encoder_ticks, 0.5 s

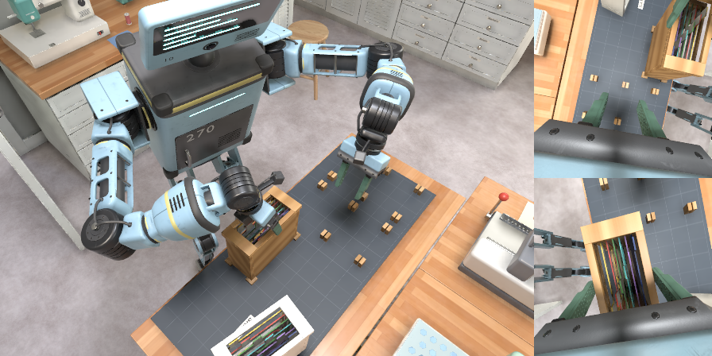R joints 100 28 -66 103 -84 94 -30, 447 -55 174, -8 32 -95, 97 25 0, 97. L joints 120 44 -86 97 -73 81 -22, 520 165 223, 10 -34 -93, -97 -24 -1, 51. Torso joints 463. Base. Camera 897 -333 1004, -52 34 -78, 55 83 0
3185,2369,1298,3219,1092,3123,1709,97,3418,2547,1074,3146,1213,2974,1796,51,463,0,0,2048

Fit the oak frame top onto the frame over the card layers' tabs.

3172,2371,1292,3225,1080,3113,1706,87,3418,2548,1074,3146,1213,2974,1796,51,463,0,0,2048
